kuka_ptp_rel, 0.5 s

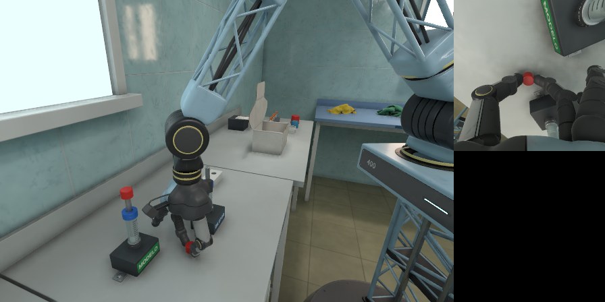R joints -6 39 1 111 -5 29 63, 675 63 27, 2 -3 -100, 62 -79 4, 18, tips 0 -24 175, 30 114 166, 0 18 177, -30 115 165. Torso joints 498. Camera 620 523 440, -6 -93 -36, -100 6 1

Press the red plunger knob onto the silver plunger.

PTP_REL {A1 1.62, A2 -7.23, A3 1.56, A4 -0.24, A5 -0.22, A6 7.51, A7 -0.41}
GRIP(3.4)
SET_thumb({thumb_x 0.0, thumb_y 0.2, thumb_z 1.0})
SET_index({index_x 0.0, index_y -10.5, index_z 6.4})
SET_ring({ring_x 0.0, ring_y -8.4, ring_z 5.4})
